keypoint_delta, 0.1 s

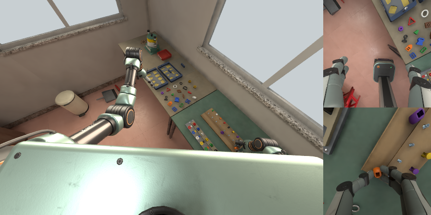R 542 819 101, 2 100 5, 38 -5 92, 12, tips 0 -15 145, 12 14 146, -12 15 146. L -138 591 489, 0 100 0, 100 0 -5, 126, tips 0 75 145, 12 -74 147, -12 -74 147. Base. Camera 853, 0 88 47, 100 0 0

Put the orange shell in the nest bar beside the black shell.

R493482498505500510497501487t500506498i500496498m500497499 L500500500500500500500500500 B500500500
